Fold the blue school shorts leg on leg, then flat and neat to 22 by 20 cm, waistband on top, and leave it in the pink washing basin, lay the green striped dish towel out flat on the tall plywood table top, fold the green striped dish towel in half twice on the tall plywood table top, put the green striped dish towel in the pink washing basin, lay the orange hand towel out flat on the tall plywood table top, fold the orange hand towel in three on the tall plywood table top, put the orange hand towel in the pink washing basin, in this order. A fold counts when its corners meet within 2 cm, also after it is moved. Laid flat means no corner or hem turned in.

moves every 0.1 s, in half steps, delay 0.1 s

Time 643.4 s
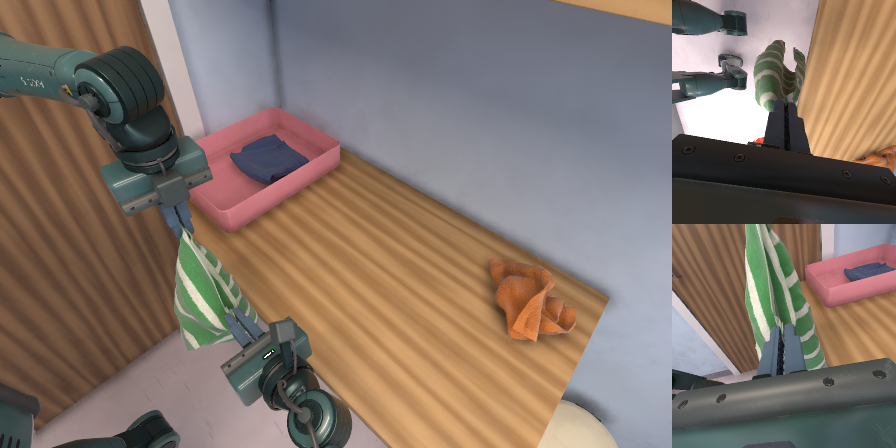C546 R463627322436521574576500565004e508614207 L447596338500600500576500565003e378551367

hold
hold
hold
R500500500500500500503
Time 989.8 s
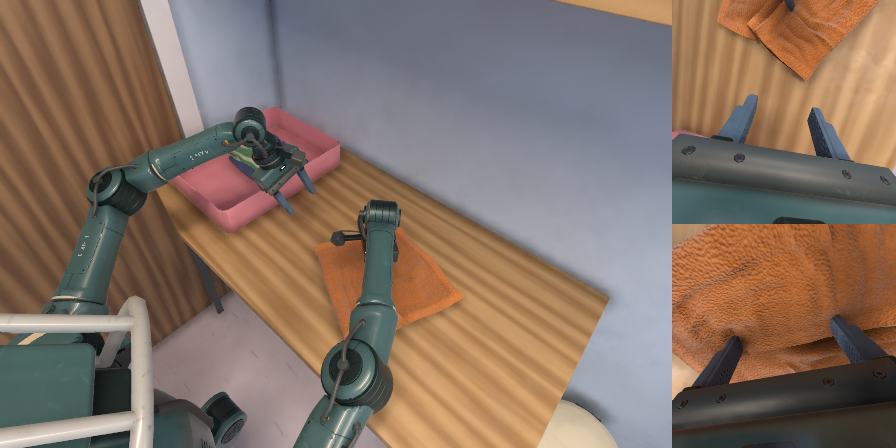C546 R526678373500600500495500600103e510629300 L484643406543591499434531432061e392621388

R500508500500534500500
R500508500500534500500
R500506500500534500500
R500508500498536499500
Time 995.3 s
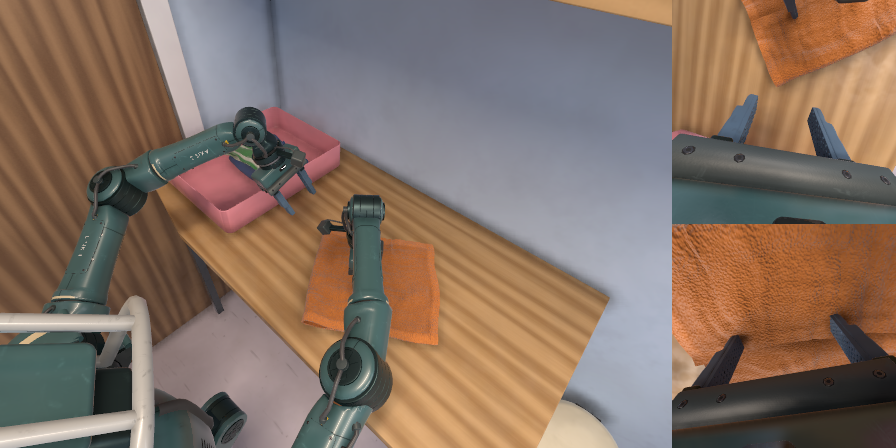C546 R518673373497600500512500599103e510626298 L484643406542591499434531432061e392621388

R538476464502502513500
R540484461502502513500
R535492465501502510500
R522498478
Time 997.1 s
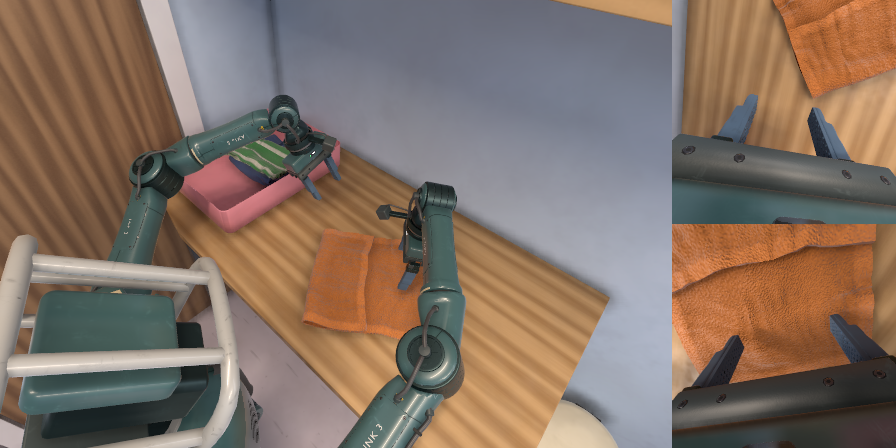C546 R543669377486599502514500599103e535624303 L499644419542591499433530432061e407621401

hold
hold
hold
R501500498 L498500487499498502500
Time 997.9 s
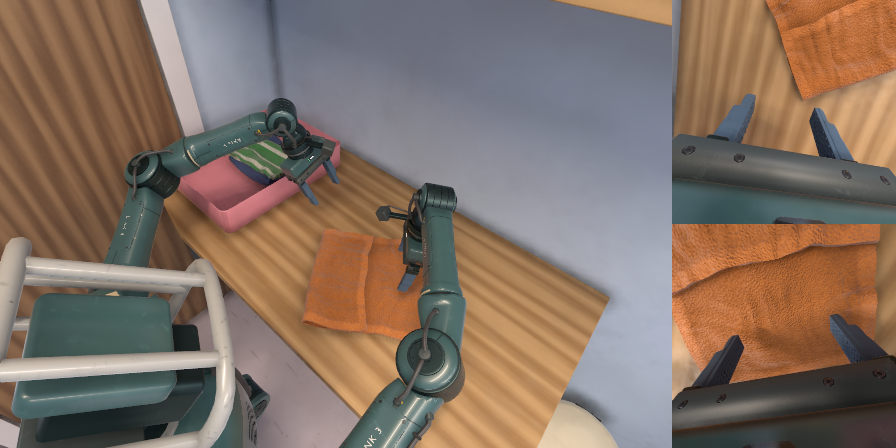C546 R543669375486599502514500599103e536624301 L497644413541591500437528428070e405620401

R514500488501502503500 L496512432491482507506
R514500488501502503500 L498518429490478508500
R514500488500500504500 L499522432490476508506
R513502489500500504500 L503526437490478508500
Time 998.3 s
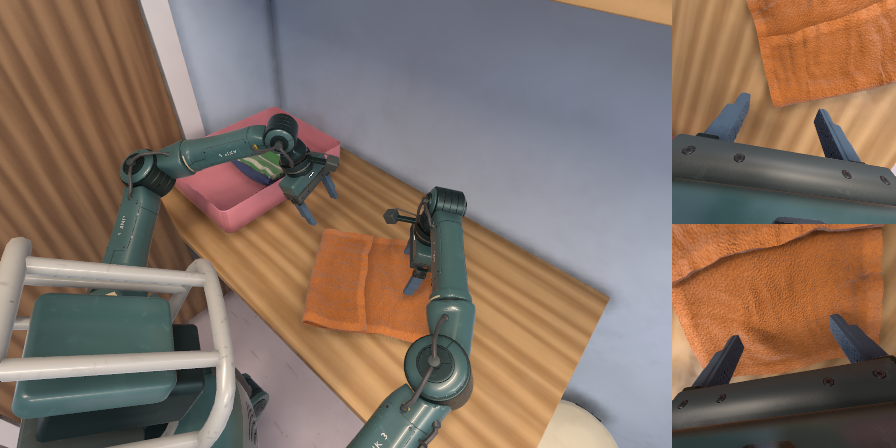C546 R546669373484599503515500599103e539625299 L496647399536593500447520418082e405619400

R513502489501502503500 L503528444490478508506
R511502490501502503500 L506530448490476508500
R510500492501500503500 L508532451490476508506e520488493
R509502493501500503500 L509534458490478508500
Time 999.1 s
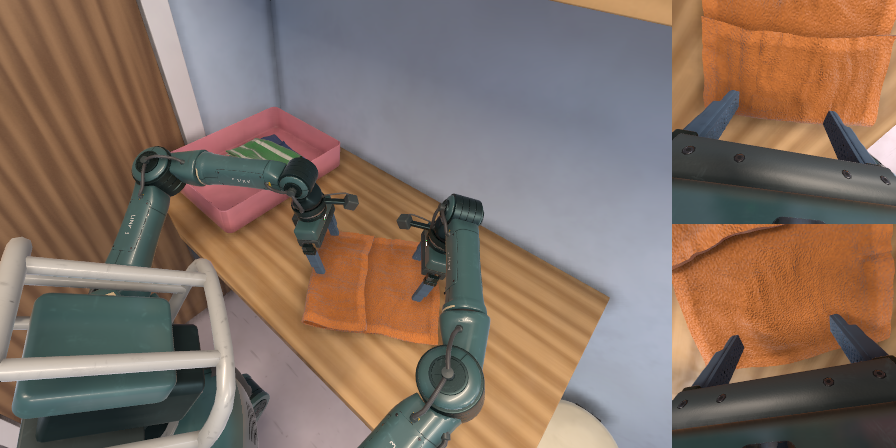C546 R550669370479598504517500599103e542626296 L500661379525597497476504403104e414617398

R500512500 L516540484495488504500
R500520500 L520538491496494502500
R500526500 L516534496
R501524498 L512528500
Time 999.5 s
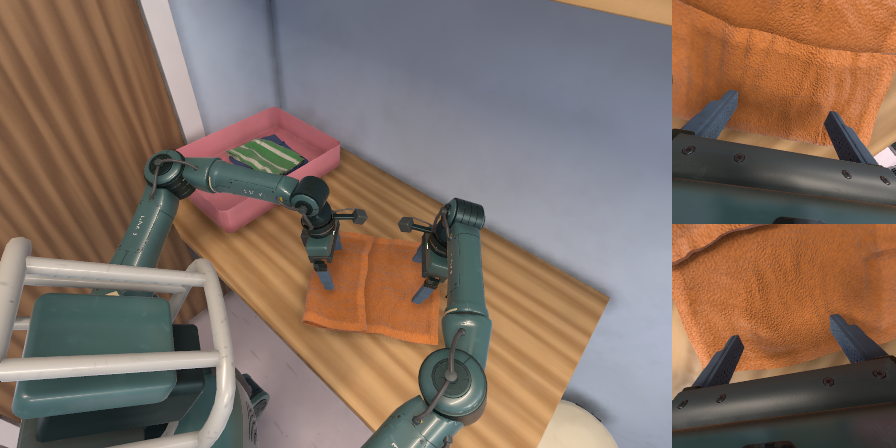C546 R550672370478598504516500599103e543628295 L503669376522597496484500401104e419619398

R500518500 L509520501
R500510500 L506512501
hold
hold
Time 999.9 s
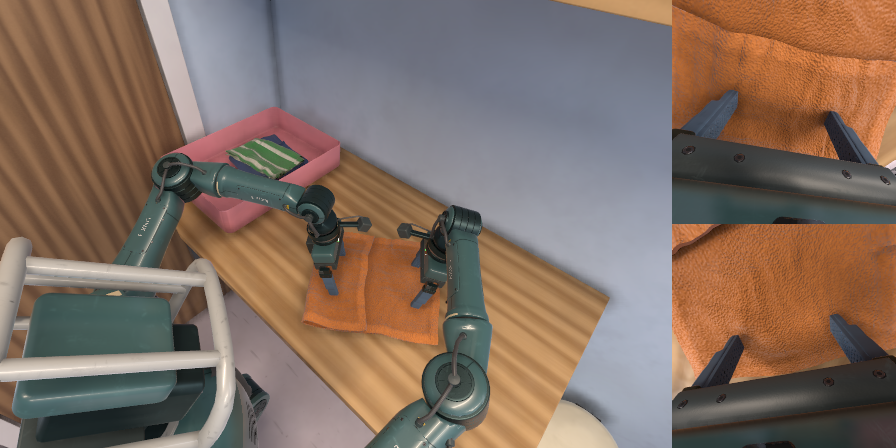C546 R550676370478598504517500599103e544629295 L505673376522597496483500401104e420621399

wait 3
L498498499
hold
L500498500
hold
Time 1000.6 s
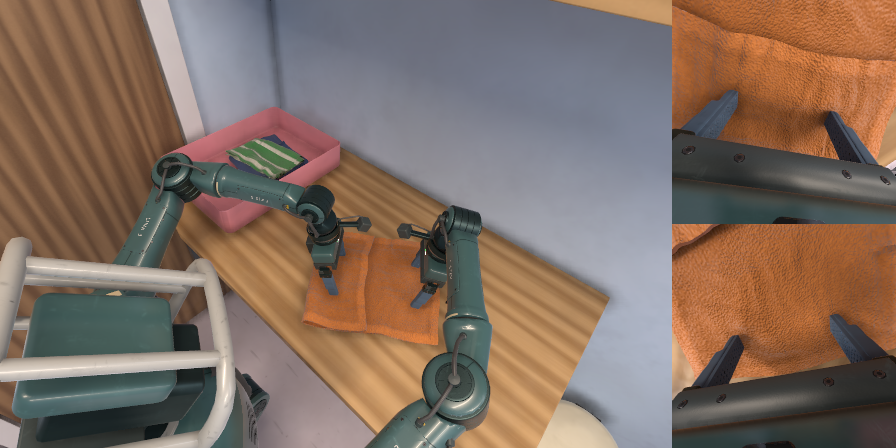C546 R550676369478598504517500599103e544629295 L505672376522597496483500401104e420620399

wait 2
R500504500 L500504500
R500508500499500502500 L500510500
R500512500 L500512500
R499512502 L500512500
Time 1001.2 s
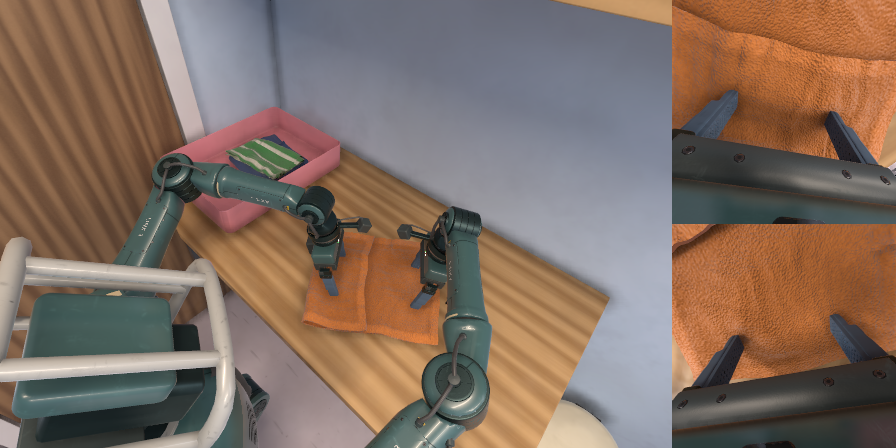C546 R550677370477597504517500599103e544629295 L505674376522597496483500401104e420621399

R500510500 L500510500
R500510500 L500510500
L500508500
R500500500 L500500500
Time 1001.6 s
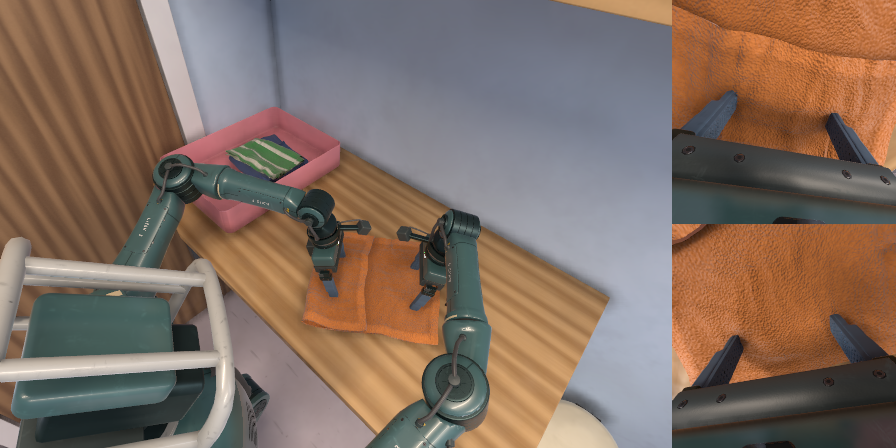C546 R550678370478597504517500599103e544630295 L505675376522597496483500401104e420622399

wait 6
R500504500 L500502500
L500504500
R500506500
L500504500
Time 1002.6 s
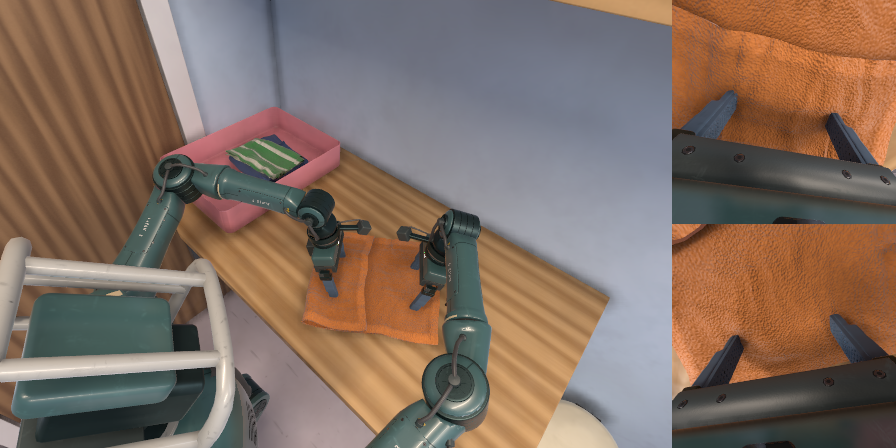C546 R550678370478597504517500599103e544630295 L505675376522597496483500401104e420622399

R500506500
R500508500 L500506500
hold
R503506499 L498504499
L496504500502500501500
R505508499500500500500 L496506500
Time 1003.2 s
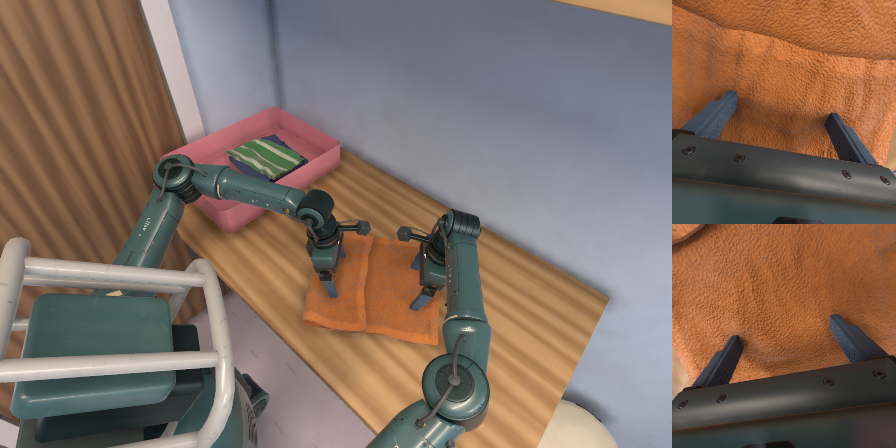C546 R550678370478597504516500599103e544630295 L505675376522597497483500401104e420622399

hold
R505508499 L496506502
R504508498498502499500 L498506503500502500500
R501508494500506500500 L498508503500506500500
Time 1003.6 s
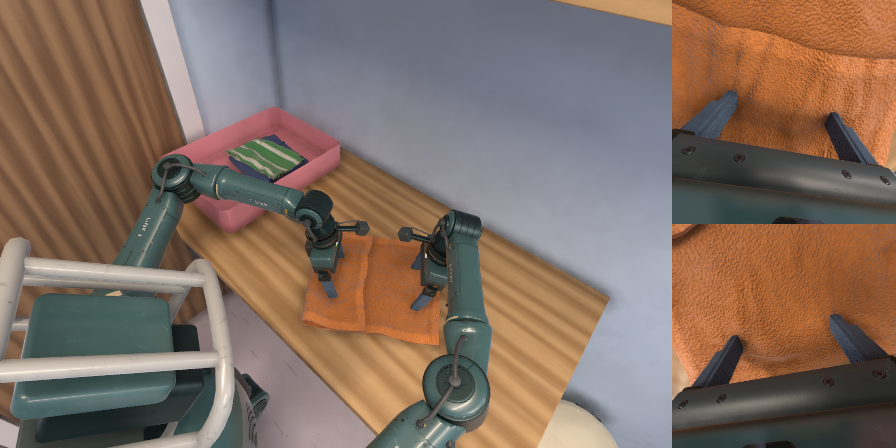C546 R550678369478597504517500599103e544630295 L504675376523597497483501401104e420622399

R500508488500510500500 L499508506499508502500
R498508485500512500500 L499506509501512503500
R496508484498516499500 L500506512502516501500
R493508480498518499500 L500506512500518500500
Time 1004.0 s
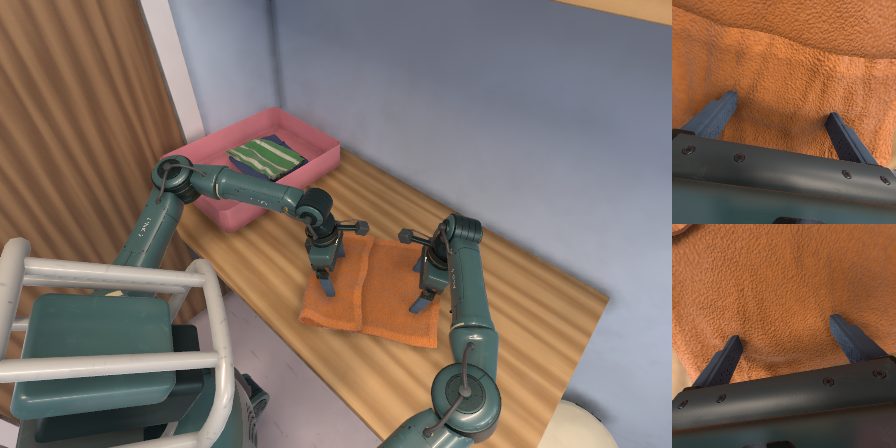C546 R550678367478597506525500597103e547629290 L504675377522597495475500403104e419623400

R491508476500520500500 L502508513500522500500
R491506476500522500500 L502508515502524501500
R491508476499524502500 L502506515502524501500
R488508477499524502500 L502506515500522500500
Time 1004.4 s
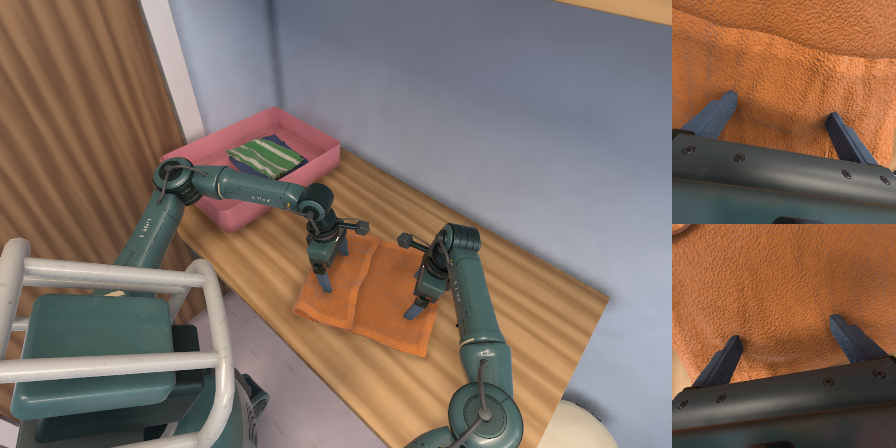C546 R548678362480597509540500592103e551628283 L504675380521597491460500408104e419625400

R488506474500524500500 L503508514500522500500
R487508476500524500500 L506508513502524501500
R486508477500524500500 L506506513502524501500
R486508477500524500500 L506506513499524502500
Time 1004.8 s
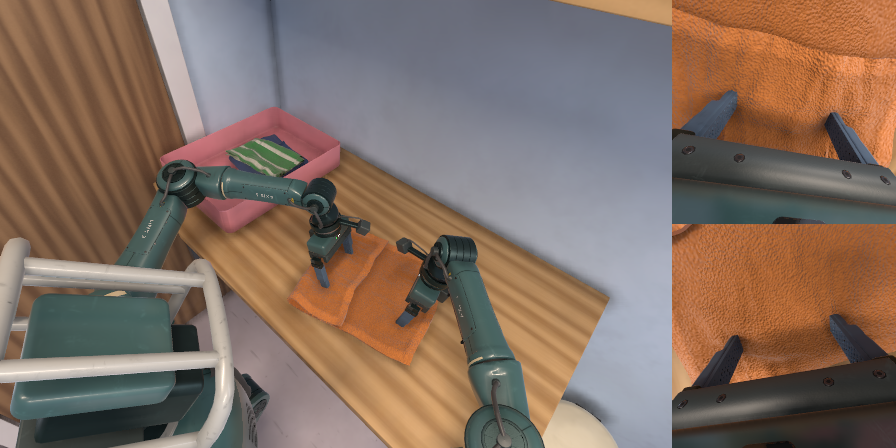C546 R545678357481597513554500584103e554626276 L505675382519597488446500416104e421627401

R486508477500524500500 L507508511500524500500
R485508479499522502500 L507508511502524501500
R483508478500522500500 L507506511502524501500
R483508478500524500500 L510506511500524500500
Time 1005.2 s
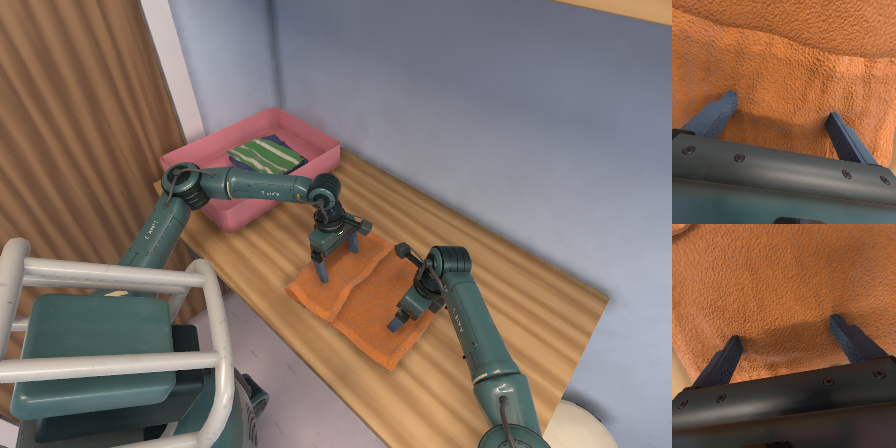C546 R542678353483597516567500574103e555624270 L507675384517597485432500426104e423628401

R484508481500522500500 L509506508500522500500
R484508484500520500500 L509508508500520500500
R486508485500518500500 L508506507500518500500
R487508487500516500500 L506506506500514500500
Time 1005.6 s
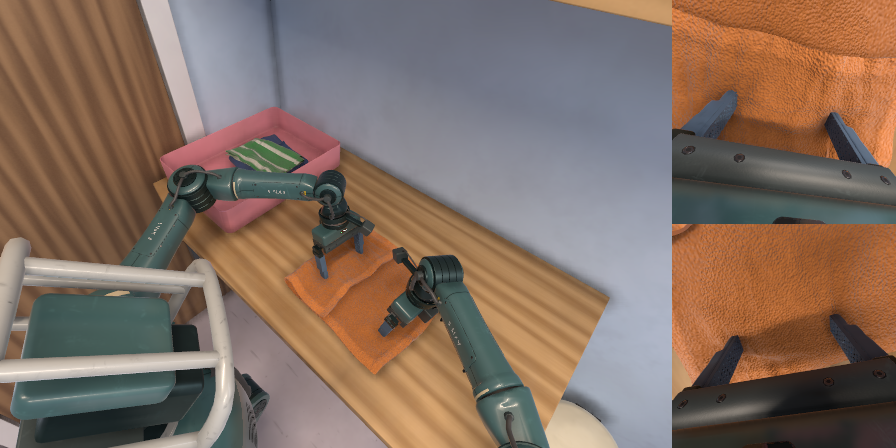C546 R539678350486597518577500563103e556623265 L508675385515597483422500437104e426629400

R492508490498512499500 L504508505502510501500
R492506493498508499500 L504506505502508501500
hold
L503506502500502500500
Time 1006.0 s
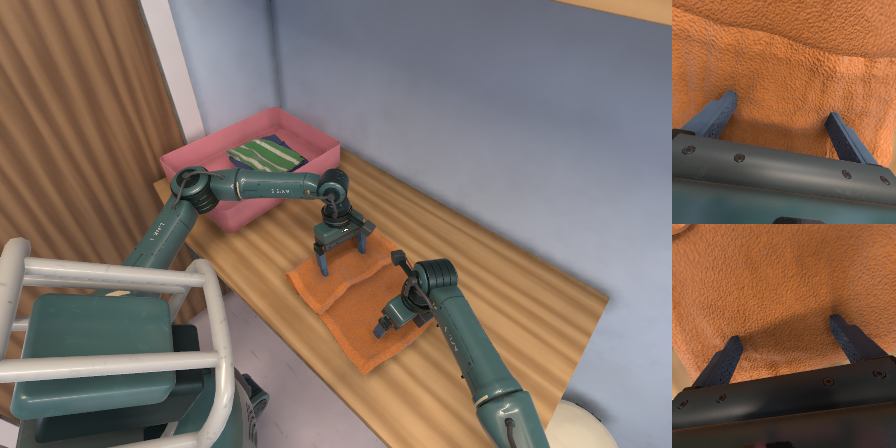C546 R537678348487597518581500558103e556622264 L509675386513598482419500441104e427630400

hold
hold
L501506503500502500500
R499506497500504500500 L502506504500504500500
R498506496500508500500 L505508508500506500500
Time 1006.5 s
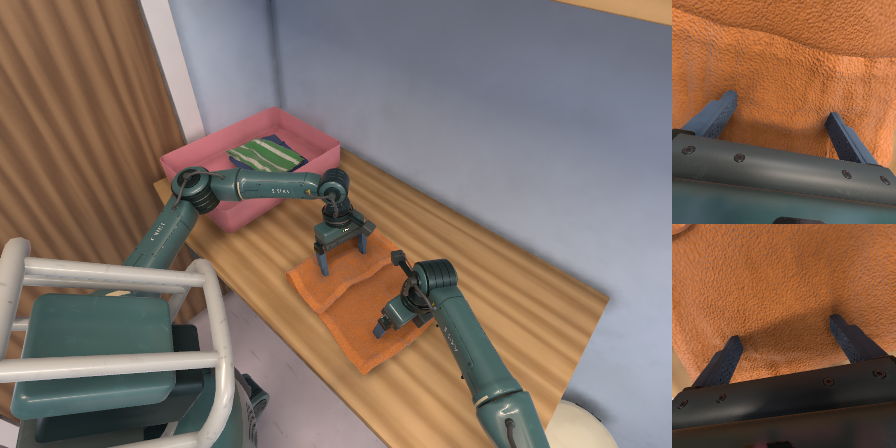C546 R537678348487597519582500558103e556622264 L509675386513597482418500442104e427630400

R494506494500510500500 L508506507500510500500
R491506492500512500500 L509506508499514502500
R489506491500516500500 L511508509500516500500
R486506492500518500500 L512508507500518500500
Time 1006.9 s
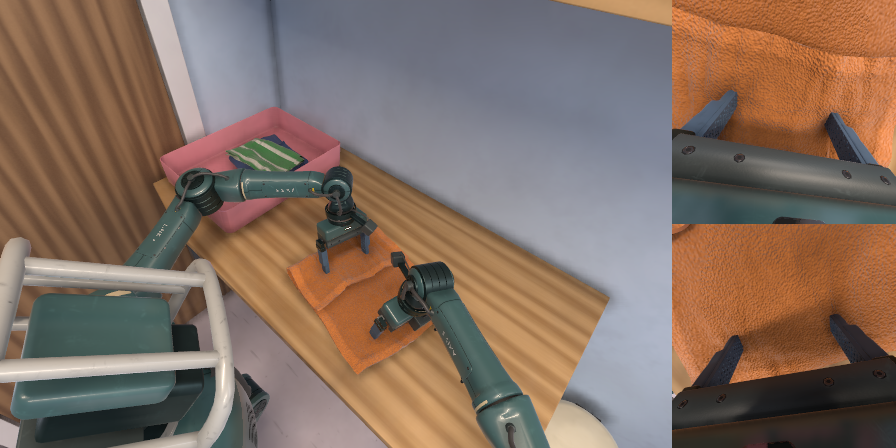C546 R535678347488597520586500550103e556621262 L511675387512597480414500450104e430631399

R483506490498522499500 L514506508500522500500
R481508489498524499500 L516506508500524500500
R478508487500526500500 L517508506500526500500
R478506487500526500500 L517508506502526501500
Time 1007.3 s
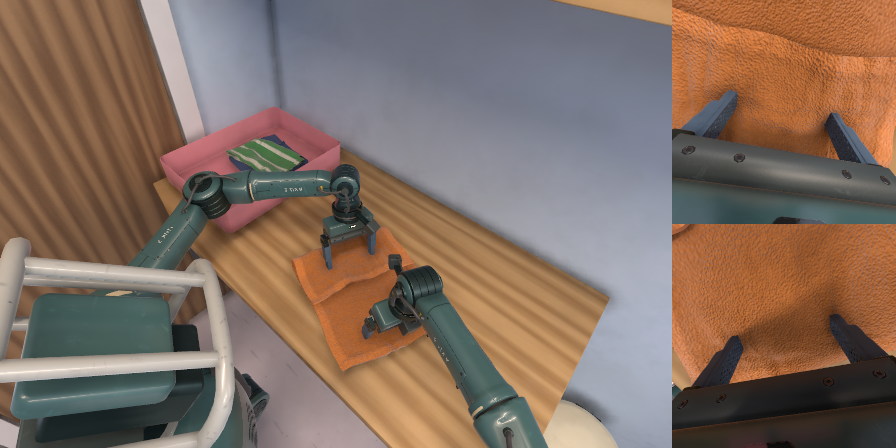C546 R531678345492597522594500535103e555619261 L514675388508597479407500465104e435632397

R475508487498526499500 L519506504502528501500
R474508489498528499500 L519506504500528500500
R473506491500528500500 L517508503500528500500
R473506491500526500500 L518508501500526500500
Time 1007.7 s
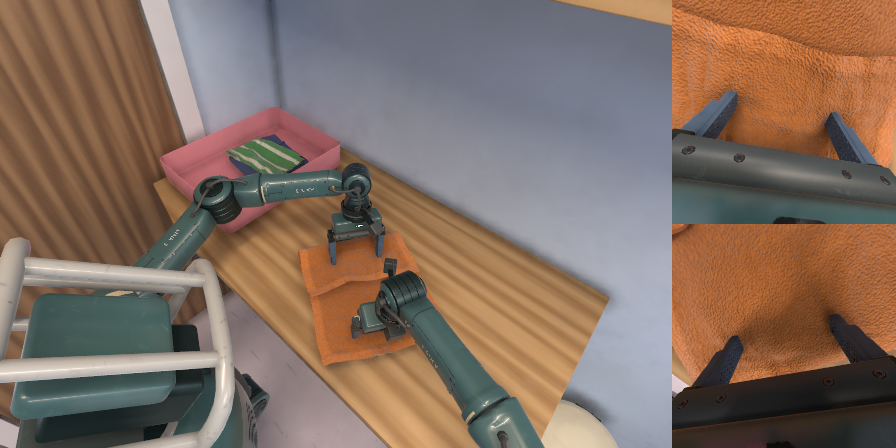C546 R526678343496597523599500517103e554616260 L517675389504597478401500483104e441632394

R473508491500526500500 L519506500500526500500
R473508491498528499500 L518506497500528500500
R472508492498528499500 L516506496502528501500
R471508494498526499500 L517506494502528501500
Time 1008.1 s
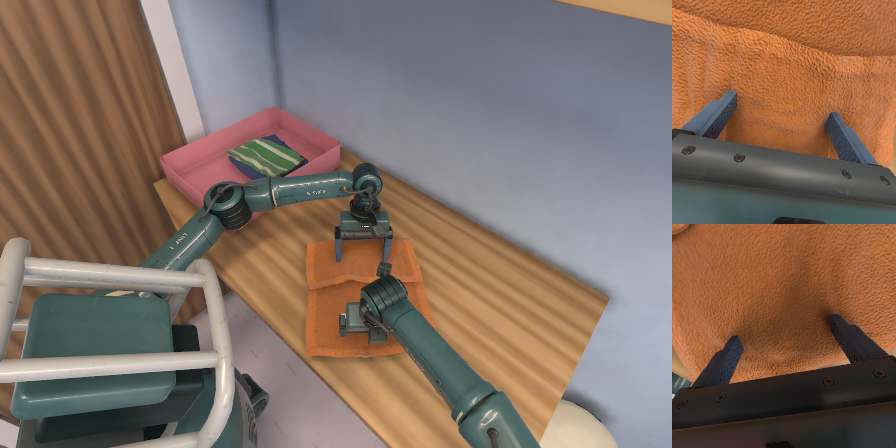C546 R520678342500597523600500497103e552612262 L521675388500597477400500502104e447633390

R471508494500526500500 L517506491500528500500
R471508494500528500500 L515506490499528502500
R471508494498528499500 L515506490500528500500
R470508496498526499500 L516506489500528500500
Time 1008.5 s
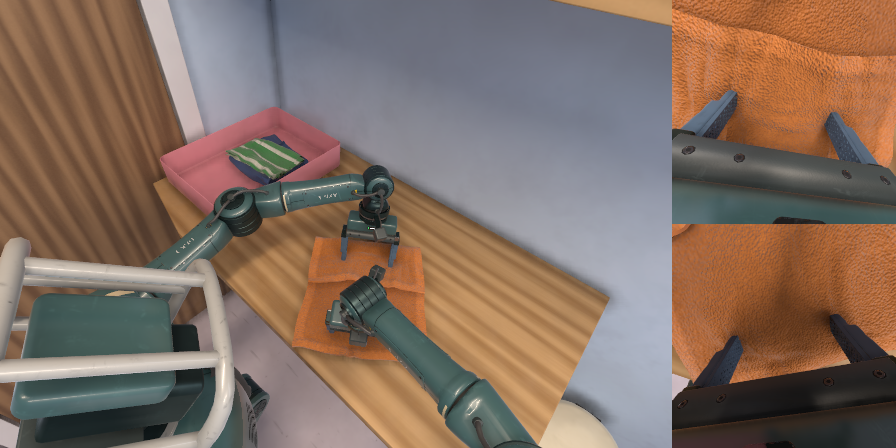C546 R514678341505597523598500478103e549609265 L524675386495597478402500522104e453633386

R469508498498526499500 L514506488500526500500
R471508499500528500500 L514506485500526500500
R471508499500528500500 L512506484500528500500
R471508499498526499500 L513504482500528500500
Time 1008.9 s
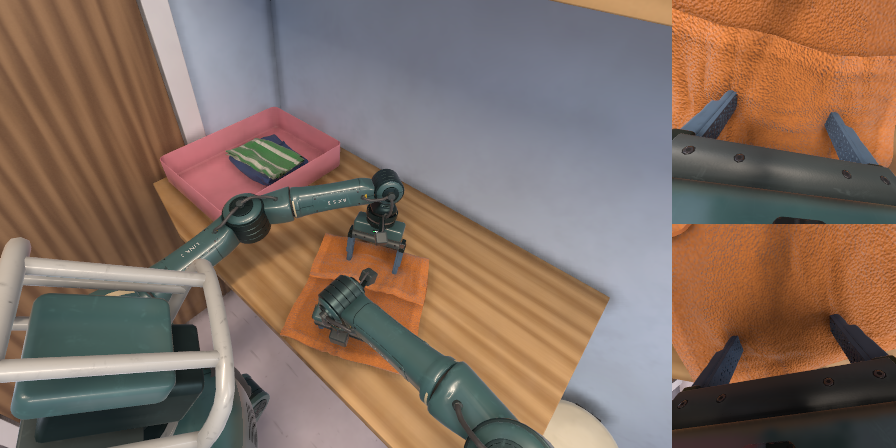C546 R508678341509597522592501460103e545605269 L526676383492597479408501540104e458633381

R471508499498526499500 L511504481499528502500
R469508500498528499500 L511506481499528502500
R471510501499526502500 L510506480500526500500
R474508501499524502500 L508504479500526500500
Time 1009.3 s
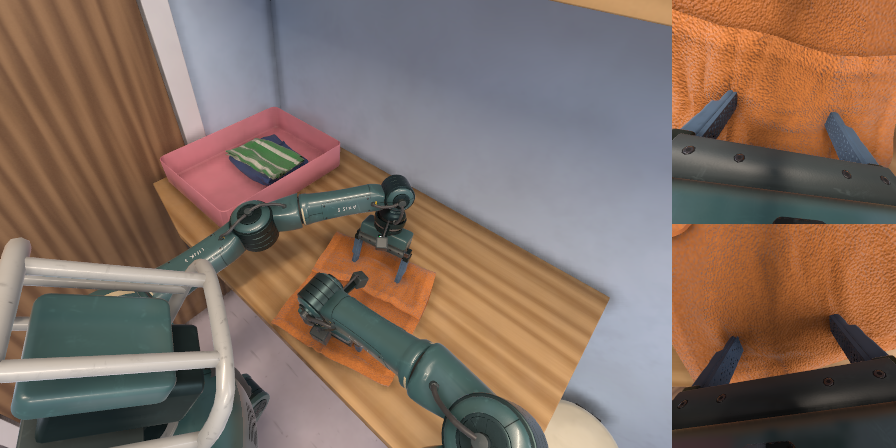C546 R502678341513597519582501443103e540601274 L528676379487597481417500556104e462634376

R475508499498522499500 L506504478500524500500
R475508499498520499500 L503504479500520500500
R476508497500518500500 L501504479500518500500
R480508495500514500500 L500504481500514500500
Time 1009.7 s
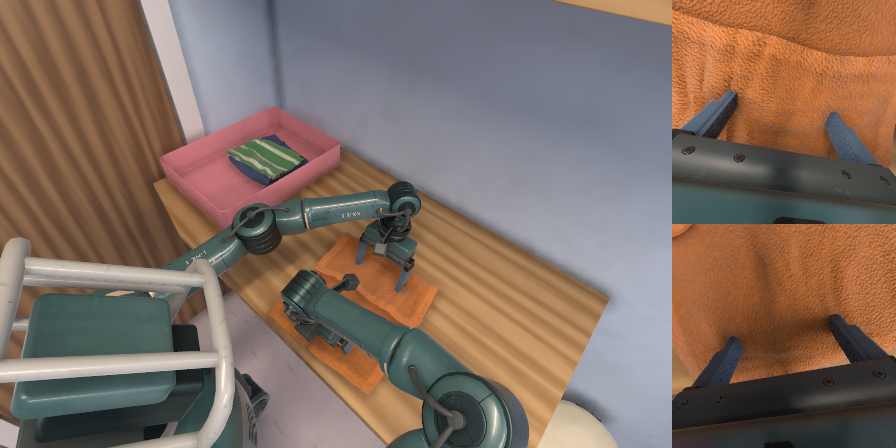C546 R498677341515597517573501432103e536598278 L529676375485597483427500568104e463633375

R481508493497510501500 L497502482500512500500
R484510492497508501500 L493502484500508500500
R486510489 L490504485
R486508485 L489502487499502502500
